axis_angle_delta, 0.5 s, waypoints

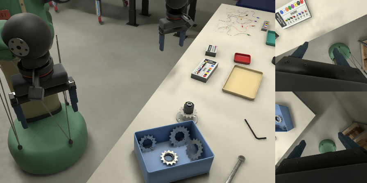R 887 -9 243, 0 0 -100, 0 -100 0, 110. L 593 556 134, -1 0 -100, -9 -100 0, 84. Camera 1383 -40 690, -67 37 -64, 48 88 1

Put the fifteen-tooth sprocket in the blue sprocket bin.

right position: 0.1 0.0 0.0; rotation: 0.81 -0.47 -0.33 0.1
left position: 18.2 -7.2 -0.7; rotation: -0.02 -0.05 -1.00 6.4
